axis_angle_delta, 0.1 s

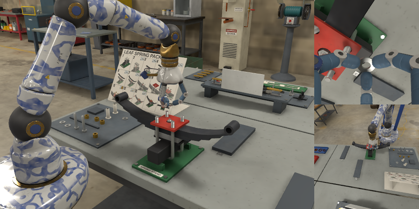R 495 -178 1041, 0 0 -100, 99 11 0, 20, tips 0 -19 132, 16 8 133, -16 9 132. Base. Camera -306 -750 1441, 73 57 -38, 61 -79 -2

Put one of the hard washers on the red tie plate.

position: -2.1 -4.8 1.8; rotation: 0.00 0.00 1.00 5.5; gripper: 0.5; thumb: 0.0 0.2 -0.1; index: -0.6 -0.2 -0.3; middle: 0.5 -0.3 -0.3
